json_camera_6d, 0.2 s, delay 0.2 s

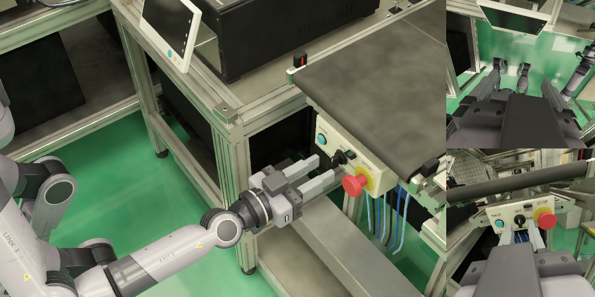R 173 39 949, 85 -45 28, 52 61 -59, 32. L -205 -329 913, 9 65 75, 53 61 -59, 94. Camera 1506, -9 -65 -75
{"right": {"position": [0.173, 0.039, 0.949], "rotation": [-0.097, -0.648, -0.755, 0.520, 0.614, -0.594], "gripper": 0.032}, "left": {"position": [-0.205, -0.329, 0.913], "rotation": [0.844, -0.451, 0.290, 0.529, 0.609, -0.591], "gripper": 0.094}}

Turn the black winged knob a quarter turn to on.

{"right": {"position": [0.196, 0.029, 0.956], "rotation": [-0.095, -0.650, -0.754, 0.518, 0.614, -0.595], "gripper": 0.032}, "left": {"position": [-0.205, -0.329, 0.913], "rotation": [0.844, -0.451, 0.291, 0.529, 0.609, -0.591], "gripper": 0.094}}
